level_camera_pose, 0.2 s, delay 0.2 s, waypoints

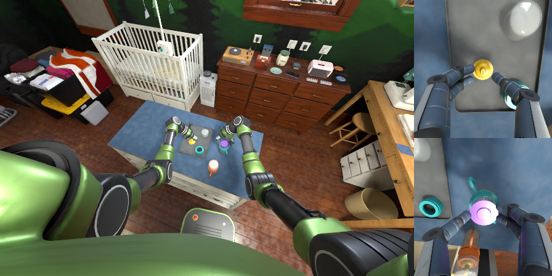R 119 820 486, -1 100 0, 99 1 -11, 44, tips 0 -30 145, 12 31 146, -12 31 146. L -121 884 564, 9 96 25, 93 0 -36, 30, tips 0 24 145, 12 -23 147, -12 -23 147. Base. Camera 944, 0 84 54, 100 0 0
R530705371499600500599501489044t500500500i500500500m500500500 L470721391509596525593500464030t500500500i500500500m500500500 B500500500

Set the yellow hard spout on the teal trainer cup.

R530708371500600500599500489029t500507499i500494499m500494499 L470726392509597524594500465017t500494500i500508500m500508500
